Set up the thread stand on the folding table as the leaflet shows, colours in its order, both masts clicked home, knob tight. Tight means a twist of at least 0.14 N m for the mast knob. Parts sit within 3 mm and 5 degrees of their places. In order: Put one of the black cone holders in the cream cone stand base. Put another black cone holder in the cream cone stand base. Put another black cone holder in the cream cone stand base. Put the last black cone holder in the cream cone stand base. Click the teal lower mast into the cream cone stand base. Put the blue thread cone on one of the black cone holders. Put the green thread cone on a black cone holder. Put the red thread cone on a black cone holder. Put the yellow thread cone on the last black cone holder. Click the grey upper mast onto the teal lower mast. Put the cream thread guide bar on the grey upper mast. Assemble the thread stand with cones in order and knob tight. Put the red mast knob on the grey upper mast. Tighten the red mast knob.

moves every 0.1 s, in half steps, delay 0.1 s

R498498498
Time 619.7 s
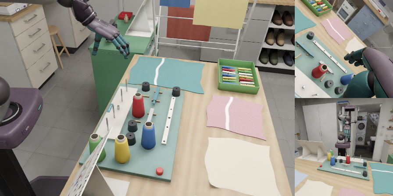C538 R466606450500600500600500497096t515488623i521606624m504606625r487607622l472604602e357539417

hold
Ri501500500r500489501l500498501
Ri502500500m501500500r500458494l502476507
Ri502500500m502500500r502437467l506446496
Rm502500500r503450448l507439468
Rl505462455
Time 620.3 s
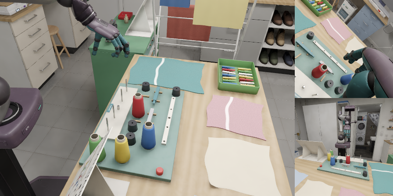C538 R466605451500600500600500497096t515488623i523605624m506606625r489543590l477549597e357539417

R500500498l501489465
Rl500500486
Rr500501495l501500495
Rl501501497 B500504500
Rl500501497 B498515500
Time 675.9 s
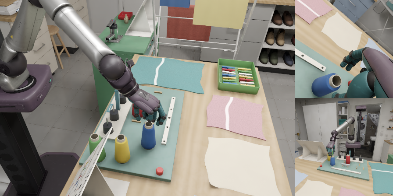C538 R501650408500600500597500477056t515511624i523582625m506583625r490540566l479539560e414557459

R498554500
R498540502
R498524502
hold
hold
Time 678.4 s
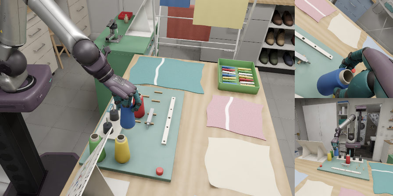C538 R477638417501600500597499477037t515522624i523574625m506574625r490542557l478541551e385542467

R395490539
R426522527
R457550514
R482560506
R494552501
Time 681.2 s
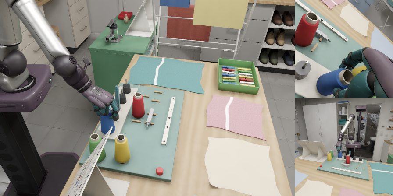C538 R460656424501600500597499477040t515519624i524575625m506574625r490542556l478542551e383541464

R497426488502496500500t500491500i500510500m500510500r500499502l500499501
R493406471502492500500i500507500m500507500r501497503l501498505
R488410437500484500500r500499506l500499503
R481430405500478502500t500498500r500499504l501498505
R476462380500472502500r500500503l501499504e551512471
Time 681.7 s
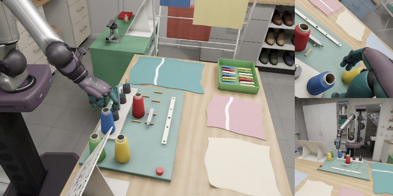C538 R459641416501600500599499484057t515511624i524583625m506583625r490540561l478540555e376540465

R475486370500470502500r500500502
R478514380500472500500r500500502
R482532401500476500500r500500502l500500502
R487544435500484500500r500500502
R492542465r500500502
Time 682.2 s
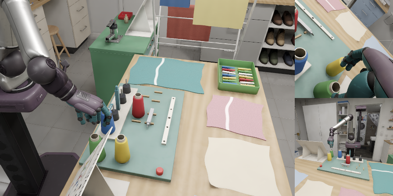C538 R455643394500600500600500501057t515510624i524583625m506583625r490540565l479539559e391545455

R495530486
hold
hold
hold
hold
R498518502
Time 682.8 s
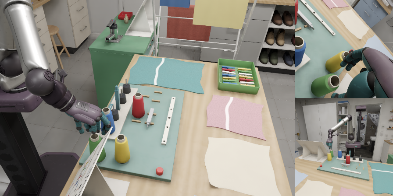C538 R455647392500600500600500503057t515510624i524583625m506583625r490540566l479539560e393546453

R498538504500500498500
R498558504
R498566502
R498558500
R496544502
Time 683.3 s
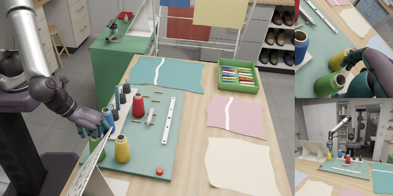C538 R455655393500600500600500503057t515510624i524583625m506583625r490540566l479539560e397548449

R496526500
hold
hold
Rt500506500i500494500m500494500
Rt500512500i500488500m500488500
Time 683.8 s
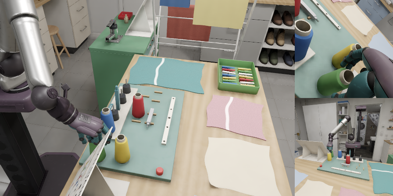C538 R455660393500600500600500503057t515510624i524583625m506582625r490540566l479539560e399550447

Rt500512500i500489500
Rt500503500i500499500m500499500
Rt501507499i499499500m500499499r500500498l500500498
Rt501513497i499495499m500495498r500500497l501500497
R498494502t501515497i499492499m499492498
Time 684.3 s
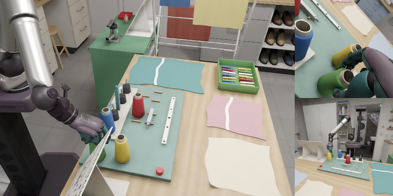C538 R455660393500600500600500503040t515520624i523575625m507575625r490540565l478539559e399550447

R498476502t501516497i499489498m499490498r500500497l501501497
R498452500m500490498r500500497
R498416500l500500498
R498386502r500500497l500500498e454472547
R501366514
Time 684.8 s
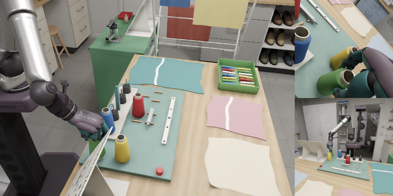C538 R455652393501600500600499503037t515520624i523573625m506573625r490540560l479540555e394546452

R505362532t500517496r500501497l500501498
R510374561
R513394589
R519420615r500501499l500501498
R523444630
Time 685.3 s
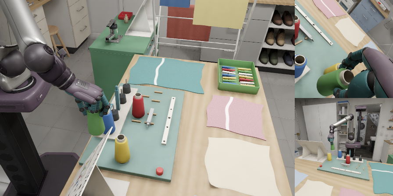C538 R457628403501600500600499503037t515521624i523573625m506573625r490541557l478541552e378540463

R526458638500498500500
R524466642r499501499
R524468644
R526470644
R526470644
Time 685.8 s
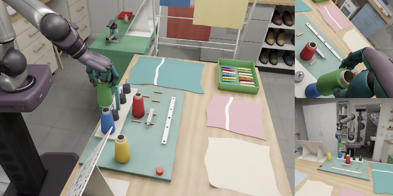C538 R462620430500600500600500503037t515521624i523573625m506573625r490542556l478542551e361539467

R526470644
R526474644
R526486642502498500500
R523518630
R519556613
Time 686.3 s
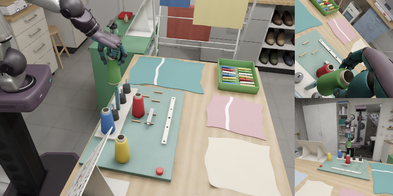C538 R468615459500600500600500504037t515521624i523573625m506573625r490542556l478542551e357539466

R514596579
R507620548
R502622520
R499612506
R496588500
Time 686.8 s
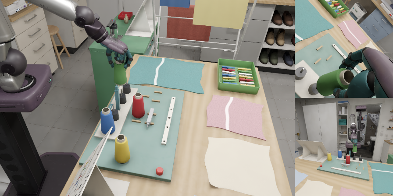C538 R471635472500600500600500504037t515521624i523573625m506573625r490542556l478542551e368539468

R496566498
R498538496
hold
hold
R498500498
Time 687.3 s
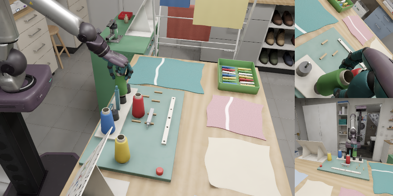C538 R471646472500600501600500504037t515521624i523573625m506573625r490542556l478542551e374540469

hold
hold
R498510498498500498500
R498520498496500496500
R498536498
R498542498
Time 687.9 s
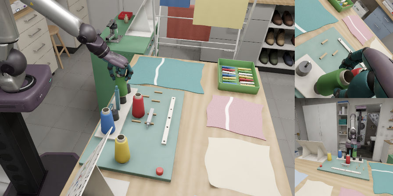C538 R471648472501600499600499504037t515521624i523573625m506573625r490542556l478542551e376540469

R498544498
R498540496
R498530498
R498522498
R498512498
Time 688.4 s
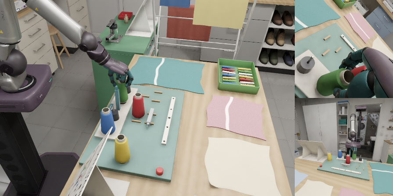C538 R471656471501600499600499504037t515521624i523573625m506573625r490542556l478542551e382541468

hold
hold
hold
Rt501513498i500493499m499493498r500501500
R498494498t500504500i500498500m500498500
R498478498t500499500i500501500m500501500r500499500
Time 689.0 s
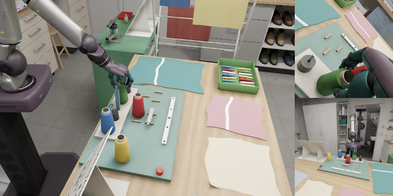C538 R471657471502600499600499504038t514520625i524573625m506573625r490543556l478542551e382541468

R498456498t500497500i500503500m500503500r500499500
R502424496t500496500i500505500m500505500
R507400489t500491500i500510500m500509500r500499504l500498504
R525400469t501493500i500507500l500499503
R549416445502500502500r500499507l501498506
